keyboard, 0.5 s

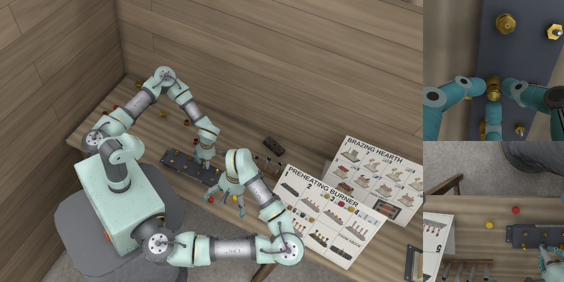R 168 1074 528, 0 100 0, -58 0 82, 142, tips 0 -82 147, 71 41 147, -71 41 147. L 97 1314 815, 0 100 0, 24 0 -97, 20, tips 0 18 146, 15 -9 147, -15 -9 147. Base. Camera 2232, 8 81 58, 99 -10 0

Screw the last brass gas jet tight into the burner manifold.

L> q63 x1
